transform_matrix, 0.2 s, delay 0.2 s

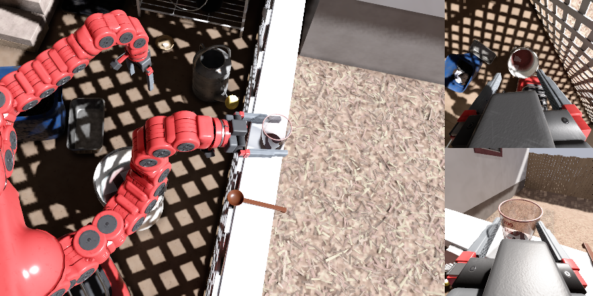R 744 -227 1261, 86 -45 -24, -46 -89 0, 80. L 638 301 918, 0 0 -100, 24 -97 1, 80. Camera 284 -531 2230, 30 32 -90, 83 -56 8
right matrix: 0.218 -0.459 0.861 0.744 -0.111 -0.889 -0.445 -0.227 0.970 0.002 -0.245 1.261; gripper: 0.080
left matrix: 0.971 0.240 0.004 0.638 0.240 -0.971 -0.004 0.301 0.003 0.005 -1.000 0.918; gripper: 0.080

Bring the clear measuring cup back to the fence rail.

right matrix: 0.218 -0.459 0.862 0.692 -0.111 -0.889 -0.445 -0.198 0.970 0.001 -0.244 1.268
left matrix: 0.971 0.240 0.004 0.638 0.240 -0.971 -0.005 0.301 0.003 0.006 -1.000 0.918
